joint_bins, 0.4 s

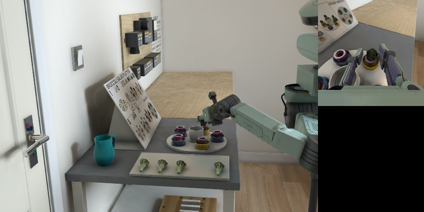R joints -87 87 77 142 63 40 20, 590 -115 80, 33 -83 -45, -93 -37 0, 42. Torso joints 534. Base. Camera 647 1368 545, 9 -96 -26, -100 -8 -3

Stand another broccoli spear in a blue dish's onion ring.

129 130 122 127 124 130 126 96 128 128 128 128
